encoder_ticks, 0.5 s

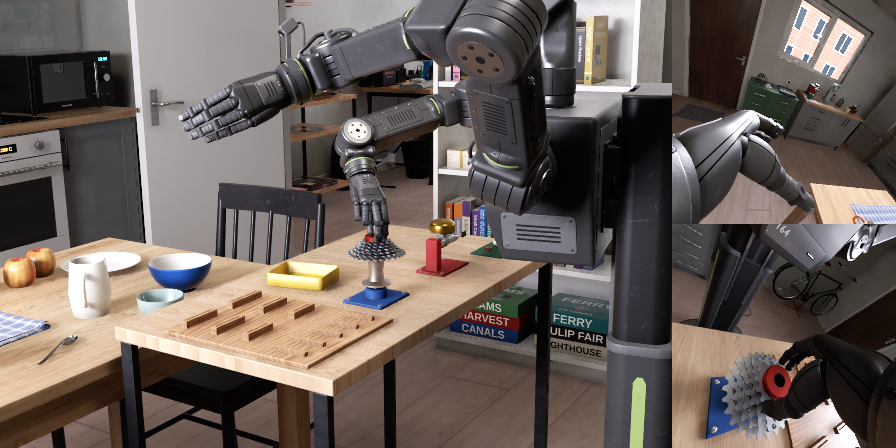R joints 101 47 -109 101 135 -73 -88, 425 -141 128, -1 2 -100, -64 77 2, 50, tips 12 8 104, 20 71 105, 5 70 105, -8 34 55, -18 33 50. L joints 19 133 0 134 63 -70 170, 450 407 424, 89 4 -45, 4 -100 0, 81, tips 13 10 103, 18 -89 104, 3 -89 105, -11 -90 102, -24 -88 86. Torso joints 694. Base. Camera -246 1493 567, 41 -88 -23, -91 -41 -3
3198,2588,809,3196,3579,1218,1046,50,12,8,104,20,71,105,5,70,105,-8,34,55,-18,33,50,2260,3564,2050,3568,2764,1246,3978,81,13,10,103,18,-89,104,3,-89,105,-11,-90,102,-24,-88,86,694,0,0,2048

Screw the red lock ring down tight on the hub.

3194,2577,811,3187,3577,1202,1028,46,13,13,104,20,68,105,5,69,105,-8,34,55,-18,33,49,2260,3564,2050,3568,2764,1246,3978,81,13,10,103,18,-89,104,3,-89,105,-11,-90,102,-24,-88,86,694,0,0,2048
